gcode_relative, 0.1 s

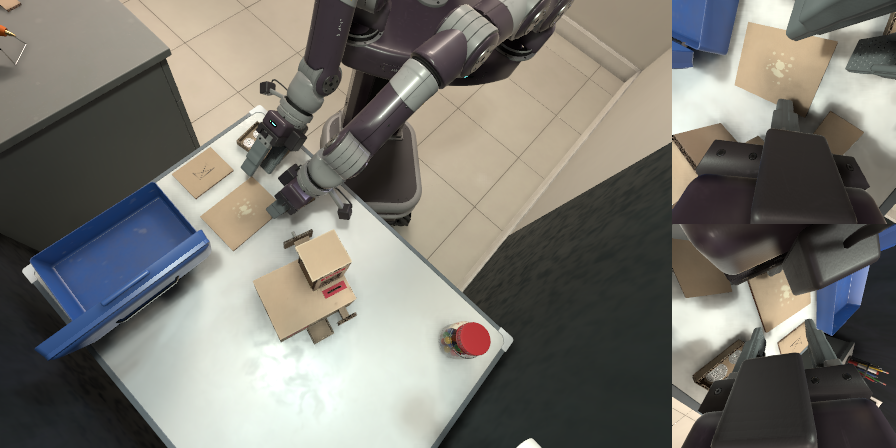R 388 -391 63, 50 -51 -70, 49 -49 72, 58. L 471 -356 30, 12 -55 -83, -74 51 -45, 0. Camera 772 -326 745, -36 13 -93, 2 99 13

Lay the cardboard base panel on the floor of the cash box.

T2 G91 G1 X0.1 Y-0.2 Z-4.1
